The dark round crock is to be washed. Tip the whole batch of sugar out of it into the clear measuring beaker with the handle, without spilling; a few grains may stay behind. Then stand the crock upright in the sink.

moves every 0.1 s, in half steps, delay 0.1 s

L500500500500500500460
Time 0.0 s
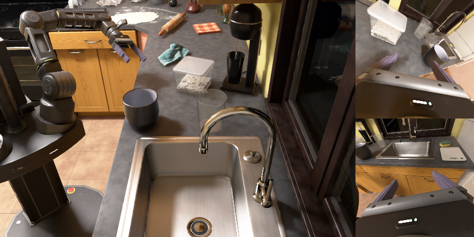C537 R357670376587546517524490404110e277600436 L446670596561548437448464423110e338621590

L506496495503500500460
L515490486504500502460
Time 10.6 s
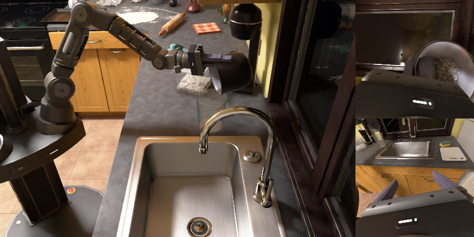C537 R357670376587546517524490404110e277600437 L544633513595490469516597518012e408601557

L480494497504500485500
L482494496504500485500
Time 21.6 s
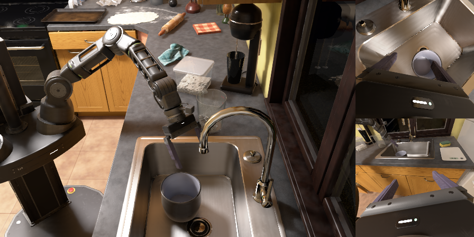C537 R357670376587546517524490404110e277600437 L507699455534584458420502440110e436626553

hold
hold
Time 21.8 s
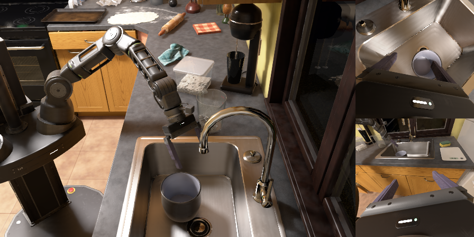C537 R357670376587546517524490404110e277600437 L507699455534584458420502440110e436626553

done
